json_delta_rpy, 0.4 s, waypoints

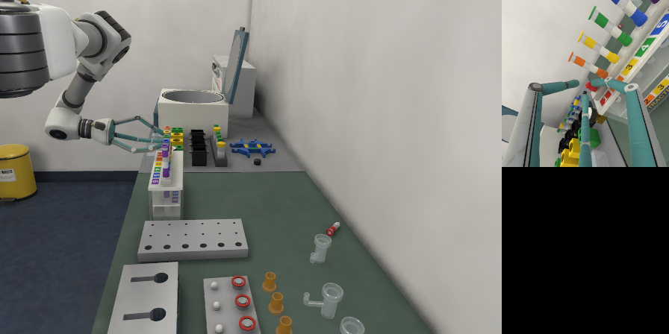R 575 -359 172, 1 -99 -15, 0 15 -99, 29, tips 0 -21 199, 19 10 199, -18 11 199. Base. Camera -460 -444 541, 89 -19 -40, -18 -98 8

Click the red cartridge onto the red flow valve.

{"arm": {"position": {"x": -0.6, "y": 12.8, "z": 107.0}, "rotation": {"roll": 0.0, "pitch": 0.0, "yaw": -0.3}, "grip": 0.18, "thumb": {"thumb_x": 0.0, "thumb_y": -1.2, "thumb_z": 0.0}, "index": {"index_x": 1.0, "index_y": 1.0, "index_z": 0.0}, "middle": {"middle_x": -1.5, "middle_y": 0.7, "middle_z": -0.1}}, "base": {"forward": 0.1, "left": -0.1, "turn_left": 0.0}}
